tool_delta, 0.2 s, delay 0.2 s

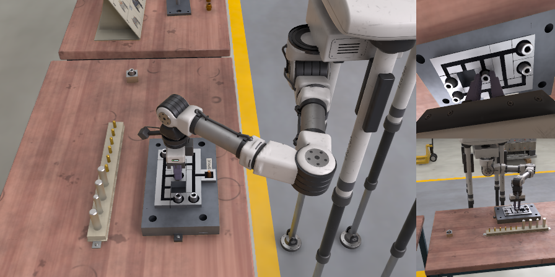R -91 977 871, 0 100 0, -3 0 100, 19. Base. Camera 1895, -1 70 72, 100 1 0

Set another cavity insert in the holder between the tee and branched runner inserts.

R500501501499500500515
